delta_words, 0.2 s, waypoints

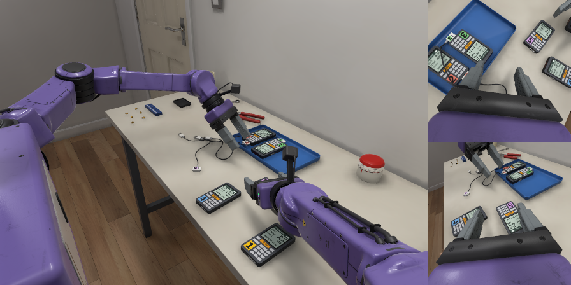R 104 448 574, -17 40 90, 98 0 18, 76. L 59 450 787, 56 77 -32, -52 1 -86, 68. Camera 1299, -2 50 86, 100 4 0

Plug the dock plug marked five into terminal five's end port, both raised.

R right 14 down 3 away 6 tipnear 10 ccw 8 tipright 3 L left 56 up 2 near 22 cw 28 tipleft 1 close 1
